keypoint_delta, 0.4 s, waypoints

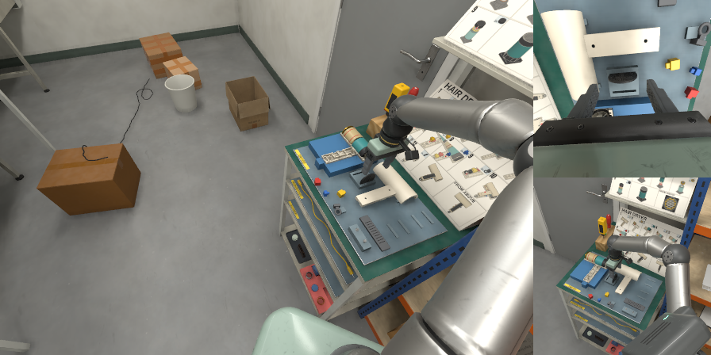R 357 614 530, 0 100 0, -94 0 -35, 72. Camera 1546, 0 78 62, 100 0 0

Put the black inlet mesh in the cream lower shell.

R500558500499500499499500499
